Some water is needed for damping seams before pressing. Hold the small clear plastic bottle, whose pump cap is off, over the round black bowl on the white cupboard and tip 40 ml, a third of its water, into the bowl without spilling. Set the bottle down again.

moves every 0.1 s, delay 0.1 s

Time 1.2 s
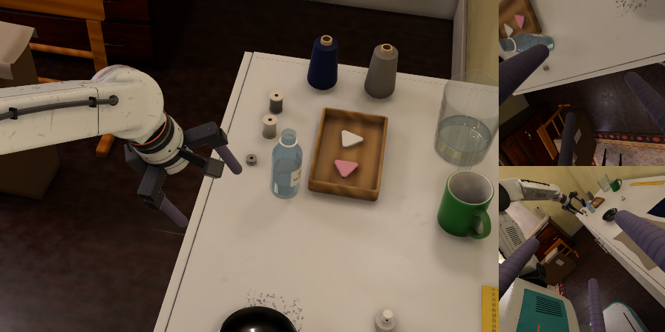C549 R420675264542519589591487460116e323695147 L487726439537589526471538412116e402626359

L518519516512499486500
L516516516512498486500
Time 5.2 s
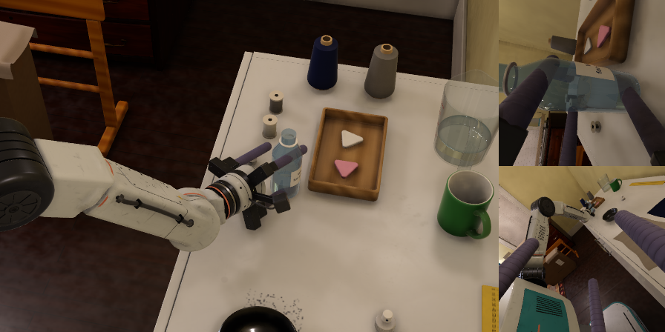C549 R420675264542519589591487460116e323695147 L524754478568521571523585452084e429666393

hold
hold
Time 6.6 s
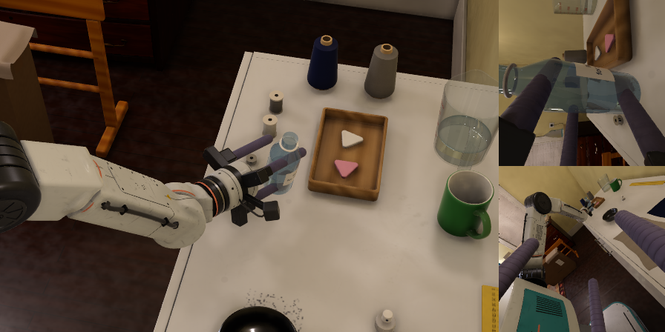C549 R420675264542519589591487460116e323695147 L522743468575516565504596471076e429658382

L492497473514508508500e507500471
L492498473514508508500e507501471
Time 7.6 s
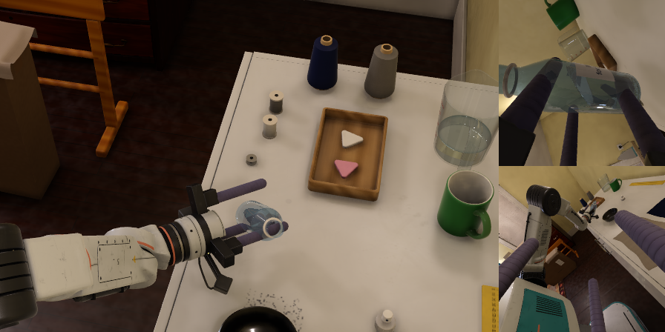C549 R420675264542519589591487460116e323695147 L514744438587515547470592527076e434660349

L491501473514509508500e499507473
L491501474514508508500e498508471
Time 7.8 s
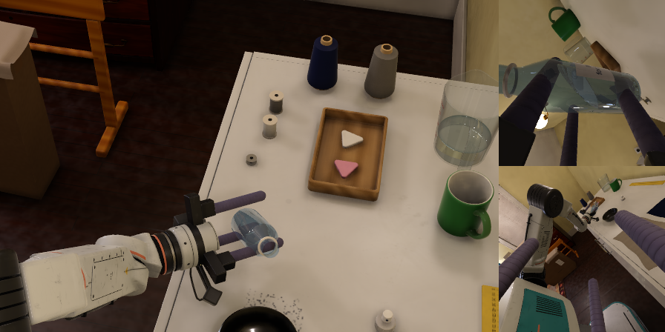C549 R420675264542519589591487460116e323695147 L512744431589516542467586539076e434661343

L491501473514508508500e497508470
L491501474513508508500
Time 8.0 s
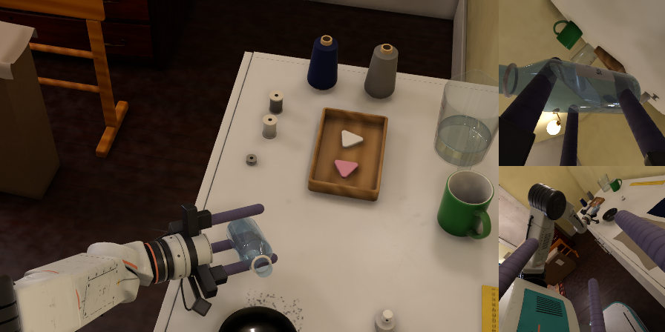C549 R420675264542519589591487460116e323695147 L510745425591517539464579550076e433663336

L492501477512507507500
L494501482510506506500
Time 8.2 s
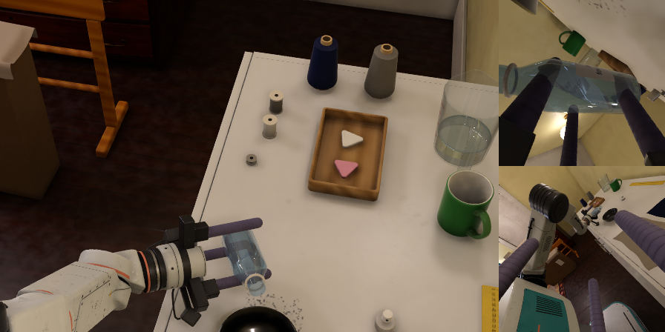C549 R420675264542519589591487460116e323695147 L509745420592519535462572559076e432664330

L496500488506504504500
L497500495503502502500
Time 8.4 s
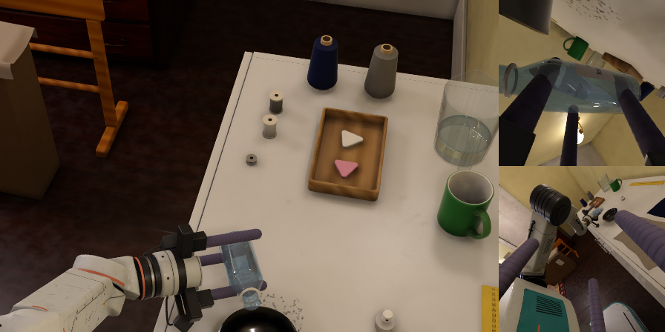C549 R420675263542519589591487460116e323695147 L508746417592521533462567563076e431665326

hold
hold
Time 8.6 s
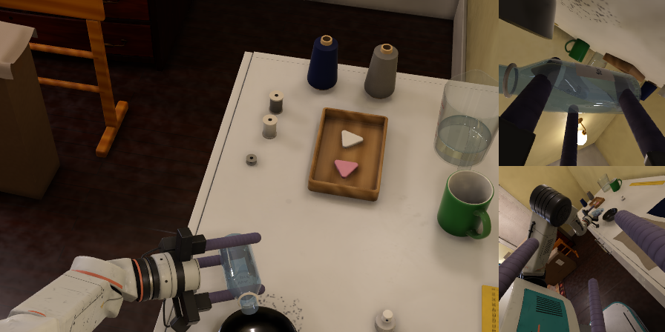C549 R420675264542519589591487460116e323695147 L508746416592521533462566564076e431666326

hold
hold
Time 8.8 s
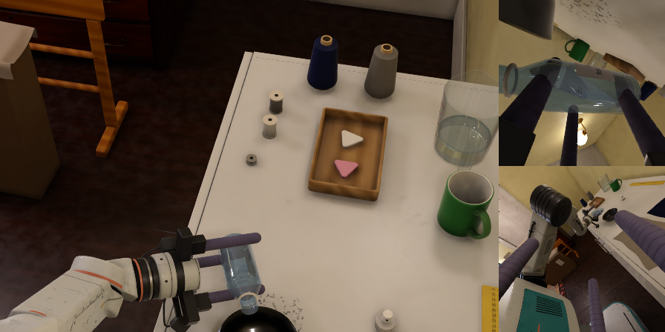C549 R420675264542519589591487460116e323695147 L508746417592521533462566564076e431666326

hold
hold
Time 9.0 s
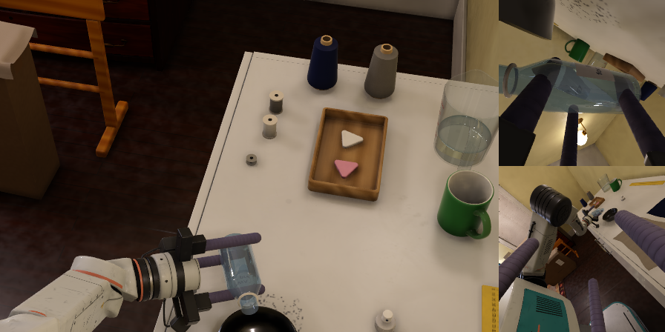C549 R420675264542519589591487460116e323695147 L508746416592521533462566564076e431666326

hold
hold
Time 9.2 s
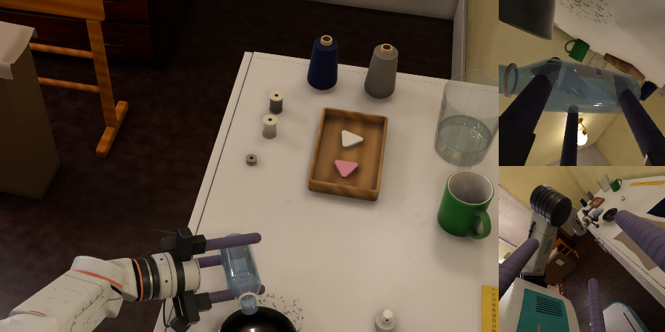C549 R420675264542519589591487460116e323695147 L508746417592521533462566564076e431666326

hold
L500497500503500501500e499498501
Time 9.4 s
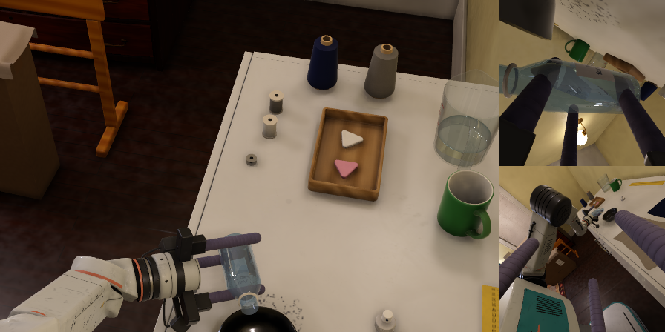C549 R420675264542519589591487460116e323695147 L508746417592521533462566564076e431666326

L501496500506501502500e499495503
L501495500508502502500e499494505
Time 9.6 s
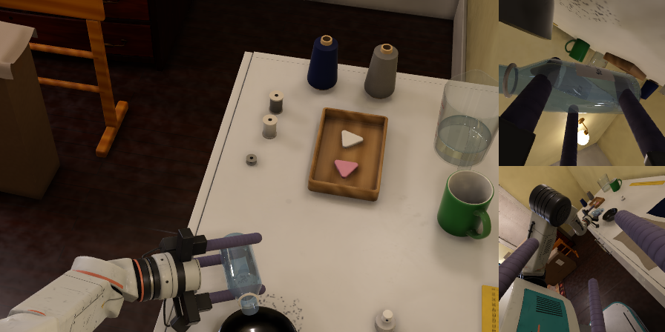C549 R420675264542519589591487460116e323695147 L508745416592521533461563568076e431664326

L501495501509502503500e499498502
L501495500509502503500e498496501
